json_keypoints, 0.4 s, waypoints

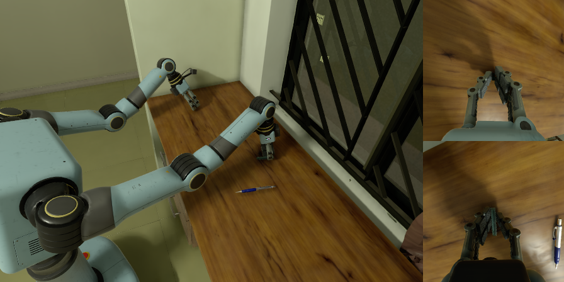R 777 -306 15, 20 -13 -97, -61 -79 -2, 10. L 778 144 20, 34 -38 -86, -17 -93 34, 6. Camera 109 -725 741, 50 57 -65, 74 -67 -1
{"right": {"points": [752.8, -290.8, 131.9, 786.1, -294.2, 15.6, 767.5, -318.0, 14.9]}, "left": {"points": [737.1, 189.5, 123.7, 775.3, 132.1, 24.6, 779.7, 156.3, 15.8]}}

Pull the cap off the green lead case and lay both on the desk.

{"right": {"points": [752.4, -290.4, 129.5, 782.5, -297.8, 13.1, 770.2, -313.5, 12.7]}, "left": {"points": [737.2, 189.2, 121.4, 775.8, 134.9, 21.1, 779.2, 153.5, 14.4]}}
